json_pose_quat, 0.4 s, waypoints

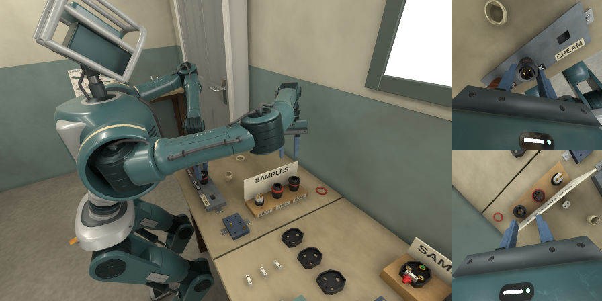R 545 -187 172, -12 -23 -97, -88 48 -1, 38. L 277 -2 71, 0 0 -100, -76 -64 0, 43. Base. Camera 103 -684 598, 33 79 -53, 90 -43 -8
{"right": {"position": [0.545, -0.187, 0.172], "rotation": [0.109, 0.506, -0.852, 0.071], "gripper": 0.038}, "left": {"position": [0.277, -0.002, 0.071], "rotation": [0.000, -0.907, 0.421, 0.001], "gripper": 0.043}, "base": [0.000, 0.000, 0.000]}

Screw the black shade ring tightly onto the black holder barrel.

{"left": {"gripper": 0.054}}
